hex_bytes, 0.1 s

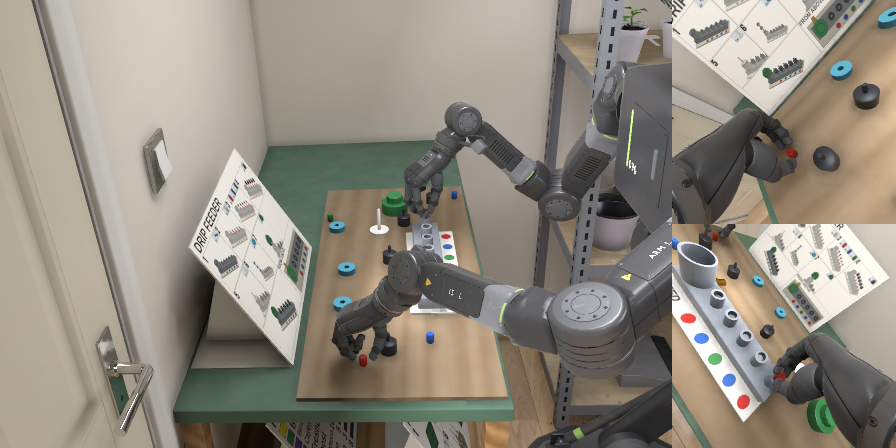R 155 755 1399, 0 100 0, -93 0 -37, 5, tips 15 34 124, 24 53 125, 6 56 125, -10 43 56, -22 42 51. L -5 804 968, 0 100 0, 95 0 -32, 20, tips 15 -28 125, 24 -63 126, 6 -64 126, -10 -40 66, -21 -39 60. Base. Camera 843, -3 49 87, 100 7 0

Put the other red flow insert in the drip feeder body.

800800800800800800FFF8008008008008008008008008008008008008008008007FD805804800800800E3B8017E780080081D80180281D801800800800800800800800800800
